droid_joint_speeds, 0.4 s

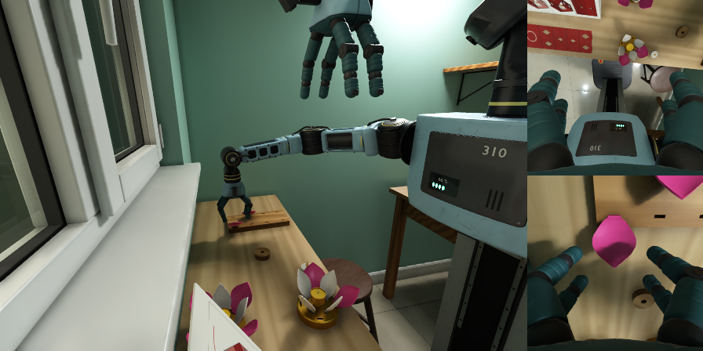R joints 74 67 -80 68 -94 84 4, 502 -501 93, -1 1 -100, -100 6 1, 67, tips 19 -42 131, 19 41 131, -19 41 131, -19 -41 131. L joints 155 -11 -134 47 -11 107 -47, 412 -29 512, 0 0 -100, 0 -100 0, 112, tips 19 66 131, 19 -66 131, -19 -66 131, -19 66 131. Torso joints 656. Base. Camera 631 314 498, -27 -92 -30, -96 29 -3

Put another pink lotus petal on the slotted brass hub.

[-0.01, 0.01, 0.00, 0.00, 0.00, -0.01, 0.00, 0.40, 0.000, 0.000, 0.000, 0.000, 0.000, 0.000, 0.000, 0.000, 0.000, 0.000, 0.000, 0.000, 0.00, 0.00, 0.00, -0.01, 0.00, 0.00, 0.00, 0.00, 0.000, 0.000, 0.000, 0.000, 0.000, 0.000, 0.000, 0.000, 0.000, 0.000, 0.000, 0.000, 0.000, 0.000, 0.000, 0.000]
